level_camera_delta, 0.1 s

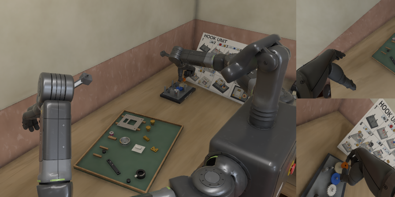R 192 777 1365, 0 100 0, 63 0 77, 12, tips 17 28 107, 18 65 108, 6 45 63, -10 43 56, -22 41 51. L -284 520 617, 0 100 0, 78 0 -63, 96, tips 15 12 123, 21 -106 124, 4 -106 125, -13 -107 122, -28 -104 102. Base. Camera 845, -1 55 84, 100 1 0

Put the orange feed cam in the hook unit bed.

R500509500501500500488t500503498i501496498m500500500r500500500l501499501 L500500500 B500500500
